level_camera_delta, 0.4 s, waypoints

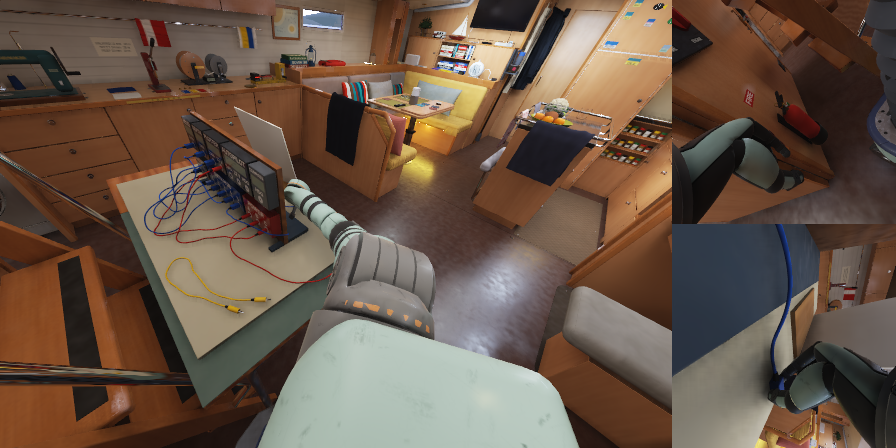R -90 572 772, 46 75 46, -71 0 71, 3, tips 13 29 104, 13 52 106, 5 37 57. L -193 878 -379, 0 100 0, 89 0 -46, 13, tips 13 -22 105, 13 -57 105, 5 -37 62. Base. Head -72 40. Camera 1415, 6 66 75, 100 -8 0

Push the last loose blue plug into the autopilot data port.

R501485501500500500497t501510497i503487496m500500497 L500500500t500500500i500500500m500500500 B500500500
